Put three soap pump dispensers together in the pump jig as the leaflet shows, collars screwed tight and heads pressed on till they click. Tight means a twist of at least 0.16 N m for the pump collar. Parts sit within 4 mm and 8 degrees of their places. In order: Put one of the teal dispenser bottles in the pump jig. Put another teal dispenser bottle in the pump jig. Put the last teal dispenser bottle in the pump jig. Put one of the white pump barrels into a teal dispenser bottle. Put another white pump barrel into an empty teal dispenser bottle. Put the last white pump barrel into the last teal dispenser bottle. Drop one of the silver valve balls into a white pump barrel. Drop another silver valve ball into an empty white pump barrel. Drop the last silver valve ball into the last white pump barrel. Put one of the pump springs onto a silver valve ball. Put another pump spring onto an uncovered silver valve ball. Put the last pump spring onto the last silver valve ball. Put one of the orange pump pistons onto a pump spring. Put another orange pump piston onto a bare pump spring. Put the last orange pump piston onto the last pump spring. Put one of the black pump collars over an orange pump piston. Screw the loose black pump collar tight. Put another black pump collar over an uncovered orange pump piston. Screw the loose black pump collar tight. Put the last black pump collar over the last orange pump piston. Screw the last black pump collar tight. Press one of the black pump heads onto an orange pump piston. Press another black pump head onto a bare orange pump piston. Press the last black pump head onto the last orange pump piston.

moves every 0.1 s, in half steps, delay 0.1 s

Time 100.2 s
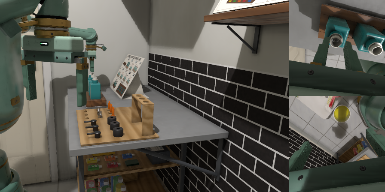C514 R456534364499600500404499529110e412507313 L421550610500600500531500405030e358487576

L524500412
Re500498500 L531504396e492506499
L533498389
L533492389
L530492389
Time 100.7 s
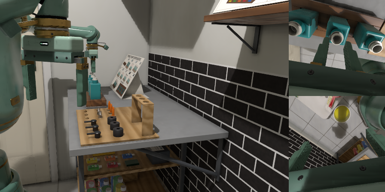C514 R456534364499600500404499529110e412507313 L429550582500600501531501405030e357487576

L531496390
L533502389497500500500
L531516390
L531530393
L529546400
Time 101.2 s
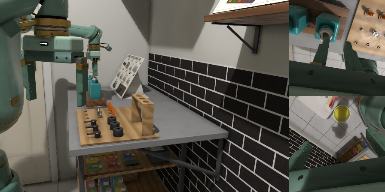C514 R456534364499600500404499529110e412507313 L437553556500600501531501405030e368486576

L528560407
L524572415e576508490
L522578419e579510484
L522578422e579520478
L521580423e580526473
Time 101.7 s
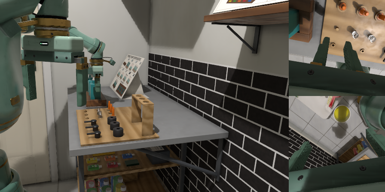C514 R456534364499600500404499529110e412507313 L444574531499600501531501405030e389489572

L517564440
L513542460
L506520479
L500508494499500498500
hold
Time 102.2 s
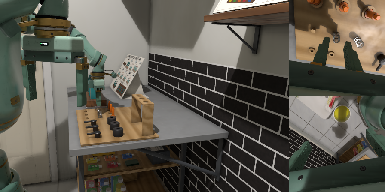C514 R456534364499600500404499529110e412507313 L446582524500600500531500405030e400494568

hold
L500516500
L498532501
L500530503
L500518500
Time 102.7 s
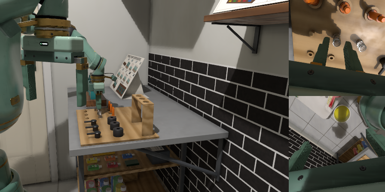C514 R456534364499600500404499529110e412507313 L446587524500600500531500405030e401496567

L500508500
hold
hold
L498498501500500500470
hold
L499500498
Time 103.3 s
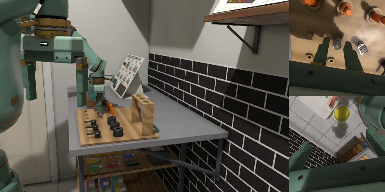C514 R456534364499600500404499529110e412507313 L446588524500600500531500405016e401496567

hold
hold
hold
L500480500
L498458504
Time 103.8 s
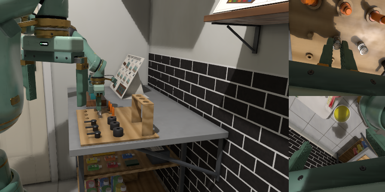C514 R456534364499600500404499529110e412507313 L446587524500600500531500405016e400496567

L495432518
L489414533
L484414554
L478422569
L476426576
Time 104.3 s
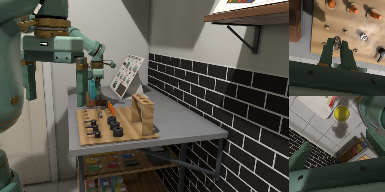C514 R456534364499600500404499529110e412507313 L443564537500600500531499405016e386488574

L476426579
L475430581501500502500
L475434583
L474444589
L472454596
